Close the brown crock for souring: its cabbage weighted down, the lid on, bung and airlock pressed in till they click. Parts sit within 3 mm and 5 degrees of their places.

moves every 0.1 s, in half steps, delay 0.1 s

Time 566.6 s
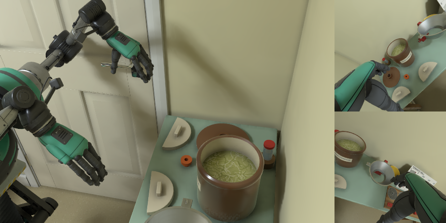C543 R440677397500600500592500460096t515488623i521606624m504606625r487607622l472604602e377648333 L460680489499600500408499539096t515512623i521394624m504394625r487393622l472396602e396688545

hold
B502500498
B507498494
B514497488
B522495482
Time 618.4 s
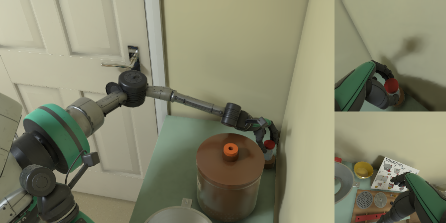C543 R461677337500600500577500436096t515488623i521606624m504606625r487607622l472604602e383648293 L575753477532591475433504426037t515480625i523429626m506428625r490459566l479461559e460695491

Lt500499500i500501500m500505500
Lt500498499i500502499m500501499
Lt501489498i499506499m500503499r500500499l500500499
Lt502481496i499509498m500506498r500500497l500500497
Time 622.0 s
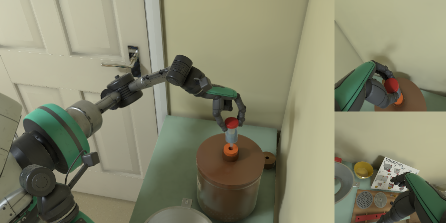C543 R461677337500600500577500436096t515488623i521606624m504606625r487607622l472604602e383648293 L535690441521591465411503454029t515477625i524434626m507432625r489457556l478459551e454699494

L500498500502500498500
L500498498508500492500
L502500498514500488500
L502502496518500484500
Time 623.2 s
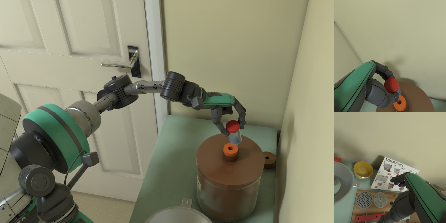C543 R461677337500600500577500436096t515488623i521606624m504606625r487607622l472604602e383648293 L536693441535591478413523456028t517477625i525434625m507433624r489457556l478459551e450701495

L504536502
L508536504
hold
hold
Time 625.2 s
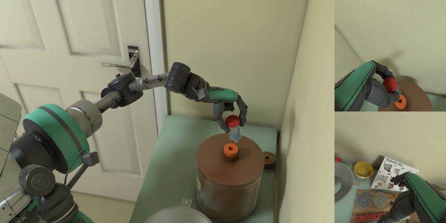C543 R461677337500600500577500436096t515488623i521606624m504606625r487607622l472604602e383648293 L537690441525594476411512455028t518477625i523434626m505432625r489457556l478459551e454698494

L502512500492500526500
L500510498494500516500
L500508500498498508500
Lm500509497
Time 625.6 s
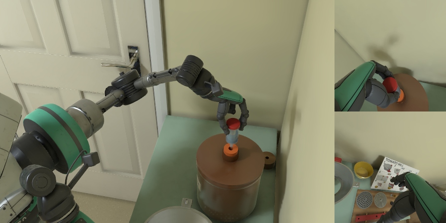C543 R461677337500600500577500436096t515488623i521606624m504606625r487607622l472604602e383648293 L536693441509595471411495455028t518477625i523434626m505432625r489457556l478459551e458695492

L500500500500500500500
hold
hold
L500504500
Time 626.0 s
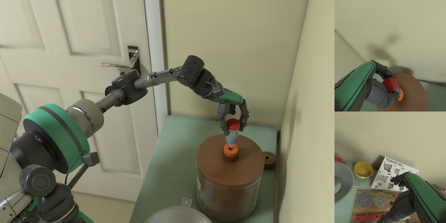C543 R461677337500600500577500436096t515488623i521606624m504606625r487607622l472604602e383648293 L537693441509595471411494455028t518477625i523434626m505432625r489457556l478459551e458694492

L500510498t501484496m500509496
L500518498
L498520500
L498524500
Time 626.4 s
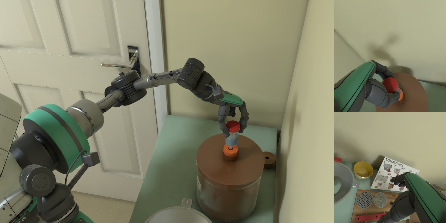C543 R461677337500600500577500436096t515488623i521606624m504606625r487607622l472604602e383648293 L537695441509595471411495455028t519477625i523435625m505433624r489457556l478459551e458695492

L498524500
L500520500e490502506
L500516500
L500510500
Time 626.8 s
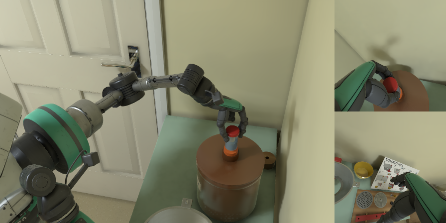C543 R461677337500600500577500436096t515488623i521606624m504606625r487607622l472604602e383648293 L537700441509595471411494455028t519477625i523435625m505433624r489457556l478459551e456697493

hold
Lt499482495i499508497m501509497
L500502500t500480495i499509498m500510497
Lt500478494i499510497m500511496
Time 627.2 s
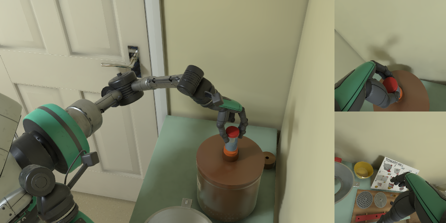C543 R461677337500600500577500436096t515488623i521606624m504606625r487607622l472604602e383648293 L537701441509595471411495455028t519477624i524435625m506433624r489457556l478459551e455697494

L500504500t501468489i498515495m500516494r500500501
L500510498t502462485i497519493m500519492
L500518498t502461484
L500526496r500500499
L502532496t501462484
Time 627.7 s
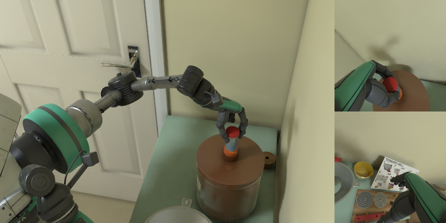C543 R461677337500600500577500436096t515488623i521606624m504606625r487607622l472604602e383648293 L536701441510595470411495455027t520476624i523435625m506433624r490457557l478459551e455697494

L502540496t499461484m499518493
L502542496
hold
hold
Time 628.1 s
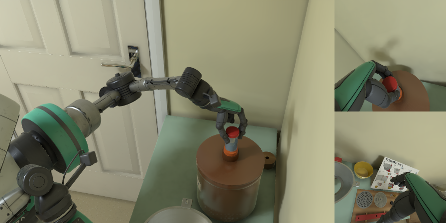C543 R460677337501600500577500436096t515488623i521606624m504606625r487607622l472604602e383648293 L536701441512595470411497455026t521475624i523435625m506433624r490457556l478459551e454698494

L502522498
L500506502
L500500502
L498496500
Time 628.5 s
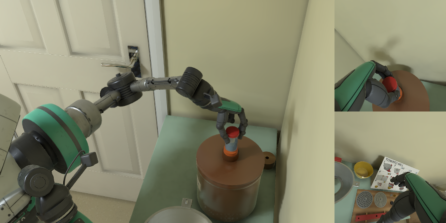C543 R461677337500600500577500436096t515488623i521606624m504606625r487607622l472604602e383648293 L537701441510595471411496455026t521475624i523435625m505433623r490457556l478459551e454698494

L498494498
L498494498
L498494500
L498494500
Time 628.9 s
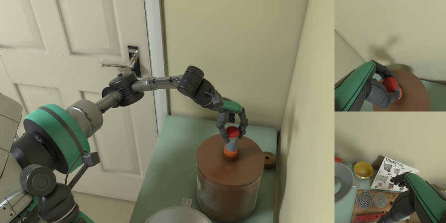C543 R461677337500600500577500436096t515488623i521606624m504606625r487607622l472604602e383648293 L537701441509595471411495455026t520475624i523435625m505433624r490457556l478459551e455697494

hold
hold
L498498500t500479494i499510497m500510497
L498500500t501500500i500500501m500501500
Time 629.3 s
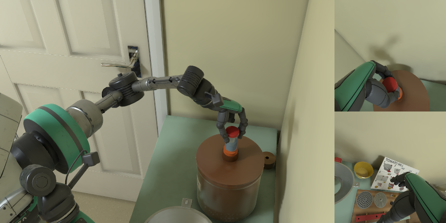C543 R461677337500600500577500436096t515488623i521606624m504606625r487607622l472604602e383648293 L536701441509595471411495455026t520475624i523435625m505433624r490457556l478459551e455697494

L498502500t500501500i500499500m500499500
Lt500501500i500499500m500499500
Lt500501500i500498500m500498500
Lt500502500i500498500m500498500
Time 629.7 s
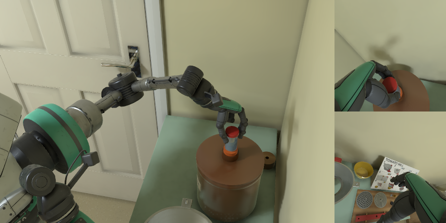C543 R461677337500600500577500436096t515488623i521606624m504606625r487607622l472604602e383648293 L536701441509595471411495455032t520478625i524433626m505430624r490457556l478459551e455697494

L500500500t498508499i500491499m500491500r500500503l500500502
L500496500t496511500i500486500m501485501r500501504l500501503
L500484500t496512500i500485500m501485501r500502507l501502506
L500470500t497507500m501492500
L504456498m500499500r500499503l500500503
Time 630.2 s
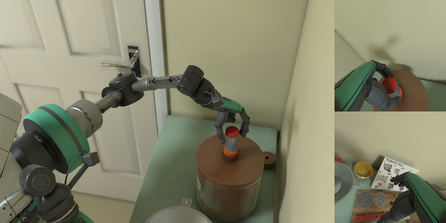C543 R461677337500600500577500436096t515488623i521606624m504606625r487607622l472604602e383648293 L536700441509595471411494455056t517489625i524419626m506416625r490459560l478460555e455697494

L508444496m500501500r500500502l500500502
L520430490r500500502
L532416486
L540404484r500501501l501500501
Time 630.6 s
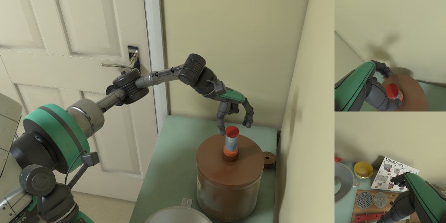C543 R461677337500600500577500436096t515488623i521606624m504606625r487607622l472604602e383648293 L538689440509595471411494455062t515492624i524415625m506415625r490459565l478461558e461692491

L542400482r500501501
L544400478
L542402472
L534416462e536432442
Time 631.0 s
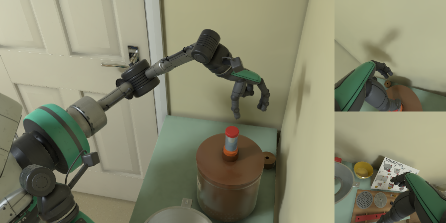C543 R461677337500600500577500436096t515488623i521606624m504606625r487607622l472604602e383648293 L547670436508595471411494455062t515492624i524415625m506415625r490460566l479461559e470677483

L524434456
L512464454
L502484454
L486512442
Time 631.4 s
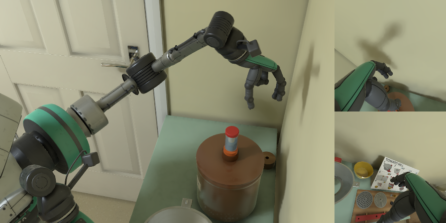C543 R461677337500600500577500436096t515488623i521606624m504606625r487607622l472604602e383648293 L552656428509595471411494455062t515492624i524415625m506415625r490460566l479461559e476665472

L474534428
L462554422
L454566430
L448578452
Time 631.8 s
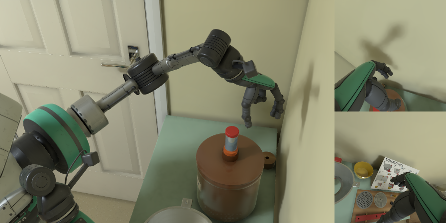C543 R461677337500600500577500436096t515488623i521606624m504606625r487607622l472604602e383648293 L548662415509595471411495454062t515492624i524415625m506415625r490460566l479461559e477666471

L448582474
L454574490
L462558498
L474540502
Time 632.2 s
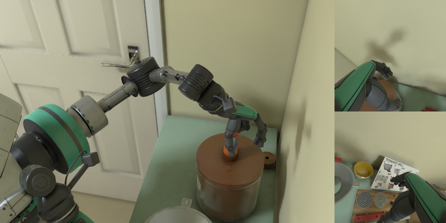C543 R461677337500600500577500436096t515488623i521606624m504606625r487607622l472604602e383648293 L538678408510595471411495454062t515492624i524415625m506415625r490460566l479461559e475672476

L484524502
L492512502
hold
hold
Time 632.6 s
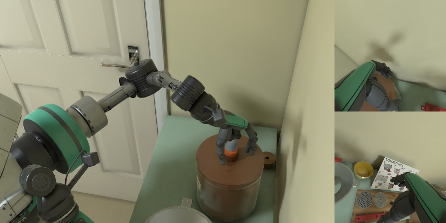C543 R461677337500600500577500436096t515488623i521606624m504606625r487607622l472604602e383648293 L534684408509595471411495454062t515492624i524415625m506415625r490460566l479461559e473676479

hold
hold
hold
hold
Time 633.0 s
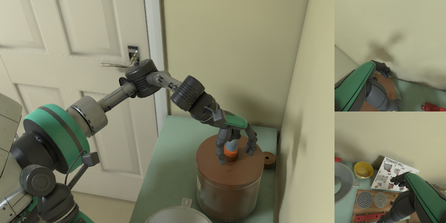C543 R461677337500600500577500436096t515488623i521606624m504606625r487607622l472604602e383648293 L534684408509595471411495455062t515492624i524415625m506415625r490460566l479461559e473676479

hold
hold
hold
hold
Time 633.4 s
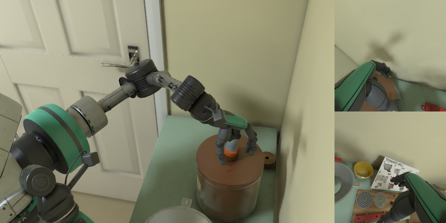C543 R461677337500600500577500436096t515488623i521606624m504606625r487607622l472604602e383648293 L534684408509595471411495455062t515492624i524415625m506415625r490460566l479461559e473676479

done
